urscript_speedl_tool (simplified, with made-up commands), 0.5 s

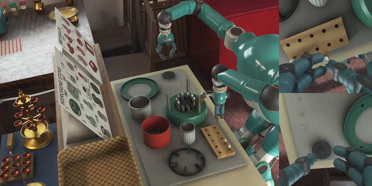R 44 1045 1730, -1 100 1, -98 -1 -19, 25, tips 0 -22 146, 12 20 147, -12 20 147. L 252 1088 1238, 0 100 0, 16 0 99, 0, tips 0 9 145, 12 -10 147, -12 -6 146. Base. Camera 1245, -6 60 80, 99 11 0

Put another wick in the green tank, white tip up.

right: speedl(in_tool([0.000, 0.000, 0.000, 0.00, 0.00, 0.00]), a=5)
right: rq_move(204)
right: set_thumb([0.000, 0.000, 0.000])
right: set_index([0.000, 0.000, 0.000])
right: set_middle([0.000, 0.000, 0.000])
left: speedl(in_tool([0.150, 0.162, -0.153, 0.01, 0.00, 0.66]), a=5)
left: rq_move(255)
left: set_thumb([0.000, 0.000, 0.000])
left: set_index([0.000, 0.000, 0.000])
left: set_middle([0.000, 0.000, 0.000])
set_base([0.000, 0.000, 0.000])
